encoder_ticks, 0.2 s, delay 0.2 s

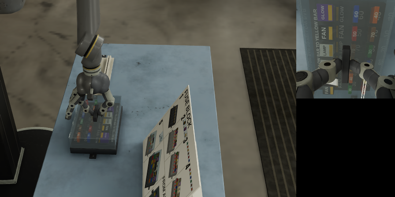R joints 17 62 -36 103 49 42 85, 431 -376 952, -1 0 -100, -100 10 1, 8, tips 0 -17 175, 30 95 176, 0 14 177, -30 94 176. Torso joints 996. Camera 574 -1607 2027, 3 77 -64, 100 -4 0
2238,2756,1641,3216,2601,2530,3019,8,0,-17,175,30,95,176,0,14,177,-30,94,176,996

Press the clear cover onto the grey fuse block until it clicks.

2236,2750,1639,3220,2599,2532,3018,10,0,-18,174,30,95,176,0,15,177,-30,94,176,996
